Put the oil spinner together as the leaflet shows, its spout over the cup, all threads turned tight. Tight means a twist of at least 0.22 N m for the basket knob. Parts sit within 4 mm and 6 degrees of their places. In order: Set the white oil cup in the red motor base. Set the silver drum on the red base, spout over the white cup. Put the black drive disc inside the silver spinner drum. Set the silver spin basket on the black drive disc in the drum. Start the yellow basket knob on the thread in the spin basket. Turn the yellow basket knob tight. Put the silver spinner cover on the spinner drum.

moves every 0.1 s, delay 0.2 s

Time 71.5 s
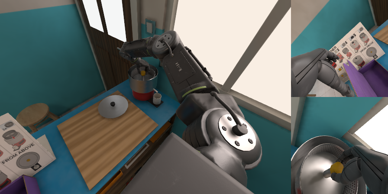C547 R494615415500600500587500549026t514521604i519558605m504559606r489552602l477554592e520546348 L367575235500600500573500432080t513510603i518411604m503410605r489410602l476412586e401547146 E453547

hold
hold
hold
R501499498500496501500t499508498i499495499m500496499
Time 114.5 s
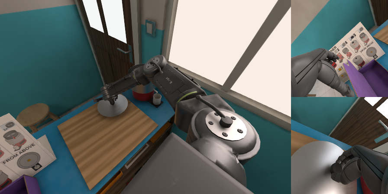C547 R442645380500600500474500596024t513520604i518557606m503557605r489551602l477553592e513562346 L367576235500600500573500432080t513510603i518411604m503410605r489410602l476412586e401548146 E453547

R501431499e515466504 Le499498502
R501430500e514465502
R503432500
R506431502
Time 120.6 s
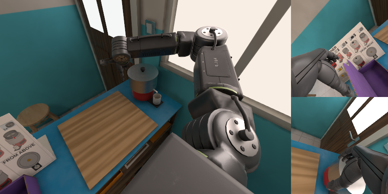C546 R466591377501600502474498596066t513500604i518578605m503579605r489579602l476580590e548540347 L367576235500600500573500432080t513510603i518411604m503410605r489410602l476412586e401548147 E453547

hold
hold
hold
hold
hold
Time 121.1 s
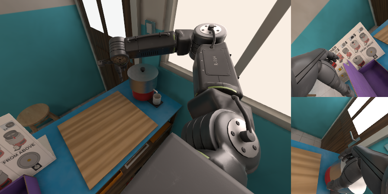C546 R466591376501600502474499596066t513500604i518578605m503579605r489579602l476580590e548539347 L367576235500600500573500432080t513510603i518411604m503410605r489410602l476412586e401548147 E453547

R502500500
hold
hold
hold
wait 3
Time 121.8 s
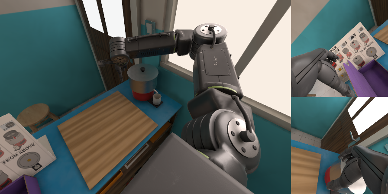C546 R466592376500600502474499596066t513500604i518578605m503579605r489579602l476580590e548539347 L367576235500600500573500432080t513510603i518411604m503410605r489410602l476412586e401548147 E453547

hold
hold
hold
hold
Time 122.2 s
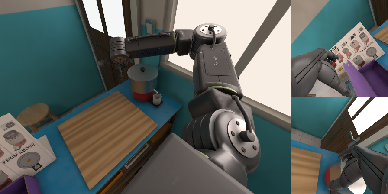C546 R466592376501600502474499596066t513500604i518578605m503579605r489579602l476580590e548539347 L367576235500600500573500432080t513510603i518411604m503410605r489410602l476412586e401548147 E453547

hold
hold
hold
hold
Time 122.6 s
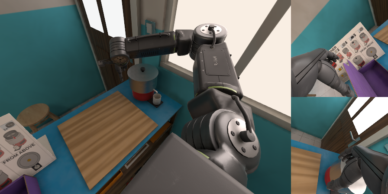C546 R466592376501600502474499596066t513500604i518578605m503579605r489579602l476580590e548539347 L367576235500600500573500432080t513510603i518411604m503410605r489410602l476412586e401548147 E453547

done
